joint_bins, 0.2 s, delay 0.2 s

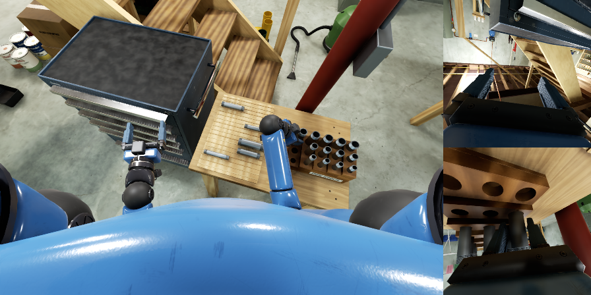R joints -8 -2 108 -45 -98 75, 454 -321 895, 16 -69 -71, 97 22 0, 41. L joints 5 -44 143 2 -12 -2, 397 244 1078, 99 9 -5, -9 100 0, 94. Torso joints 698. Base. Head 0 66. Camera 90 0 1601, 41 0 -91, 0 -100 0

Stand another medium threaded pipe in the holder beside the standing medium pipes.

129 127 146 151 117 135 111 128 128 128 128 128 128 255 128 128 128 128 128 128
